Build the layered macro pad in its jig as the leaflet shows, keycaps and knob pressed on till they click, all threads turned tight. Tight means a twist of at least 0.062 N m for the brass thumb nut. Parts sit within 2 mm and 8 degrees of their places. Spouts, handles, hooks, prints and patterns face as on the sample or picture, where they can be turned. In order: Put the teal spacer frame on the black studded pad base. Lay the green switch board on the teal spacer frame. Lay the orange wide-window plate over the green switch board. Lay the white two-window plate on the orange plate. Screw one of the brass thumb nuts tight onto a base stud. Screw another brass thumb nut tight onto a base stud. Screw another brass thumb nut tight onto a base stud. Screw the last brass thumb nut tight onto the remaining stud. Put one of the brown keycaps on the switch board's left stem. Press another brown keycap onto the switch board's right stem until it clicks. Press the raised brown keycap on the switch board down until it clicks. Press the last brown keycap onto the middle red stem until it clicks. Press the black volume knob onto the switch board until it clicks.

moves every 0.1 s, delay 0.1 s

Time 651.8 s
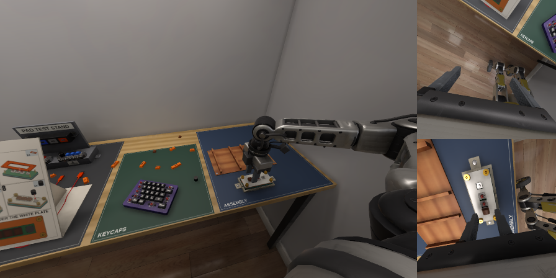C535 R541607339500600500523500403036e603540305 L400557247500600500588500548110e389500176 E471536

hold
R500500500500500500500
hold
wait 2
R500501500
R500504500
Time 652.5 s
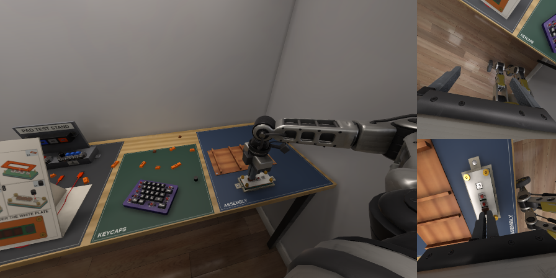C535 R541607339500600500523500403004e603540305 L400557247500600500588500548110e389500176 E471536

R500507501
R500509501
R500509500
R500509500
R500509500
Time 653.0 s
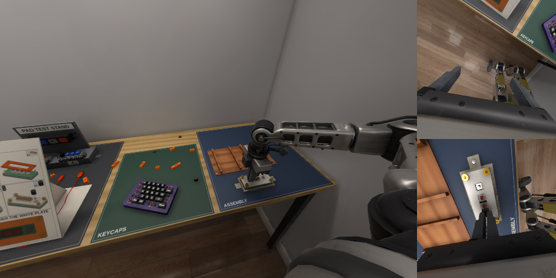C535 R541611339500600500523500403004e603541306 L400557247500600500588500548110e389500176 E471536

hold
hold
R500512500
R500515500
R500519500
R500521500
